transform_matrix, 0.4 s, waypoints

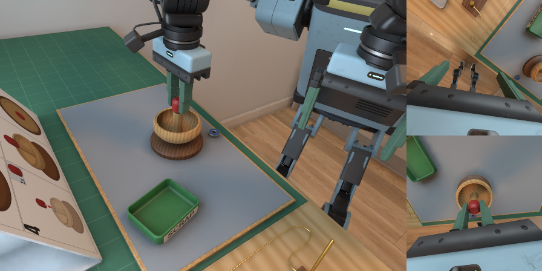R 501 -307 113, 1 0 -100, -31 -95 0, 25. L 501 -10 176, 0 0 -100, 0 -100 0, 110. Base. Camera 908 -41 426, -70 -35 -63, -51 86 9
right matrix: 0.951 -0.310 0.009 0.501 -0.310 -0.951 0.001 -0.307 0.008 -0.004 -1.000 0.113; gripper: 0.025
left matrix: 1.000 0.001 0.001 0.501 0.001 -1.000 -0.001 -0.010 0.001 0.001 -1.000 0.176; gripper: 0.110
base: 0.000 0.000 0.000

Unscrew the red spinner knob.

right matrix: 0.988 0.153 0.001 0.502 0.153 -0.988 -0.004 -0.308 0.000 0.004 -1.000 0.111; gripper: 0.000
left matrix: 1.000 0.001 0.000 0.502 0.001 -1.000 0.000 -0.010 0.000 0.000 -1.000 0.176
